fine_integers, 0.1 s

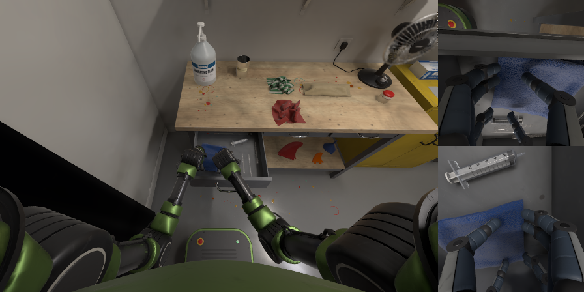R 495 -15 790, 0 8 -100, -98 19 2, 32, tips 0 -25 145, 12 24 146, -12 24 146. L 514 95 790, 5 -8 -100, 100 -5 5, 33, tips 0 25 145, 12 -24 147, -12 -24 147. Base. Head 0 58. Camera 102 0 1645, 53 0 -85, 0 -100 0
49460,-1503,78969,-19649,23880,983,3176,0,-2505,14525,1151,2381,14636,-1152,2382,14627,51410,9513,78969,22133,20998,-290,3262,0,2546,14521,1152,-2420,14666,-1151,-2430,14702,0,0,0,8,10127

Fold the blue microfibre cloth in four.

49541,-1585,78457,-19648,23879,981,3189,0,-2513,14521,1152,2392,14630,-1152,2394,14621,51539,9430,78452,22132,20998,-289,3273,0,2554,14516,1152,-2432,14661,-1151,-2442,14697,8,-3,0,4,10126
